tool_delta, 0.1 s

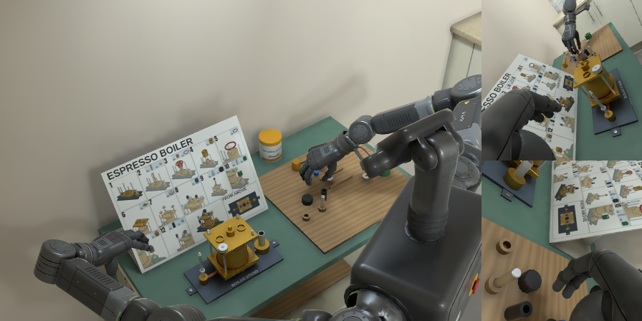R 158 1209 1267, -12 98 18, -98 -9 -19, 32, tips 15 23 124, 24 70 125, 6 71 125, -10 40 66, -21 39 60. L -317 1072 858, 19 96 21, -61 28 -74, 96, tips 15 12 123, 21 -106 124, 4 -106 125, -13 -107 122, -28 -104 102. Base. Camera 1281, -4 66 75, 100 6 0

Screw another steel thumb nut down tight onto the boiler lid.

R488483509499499485501t500500500i500500500m500500499r500500500l500500499 L500500500 B500500500
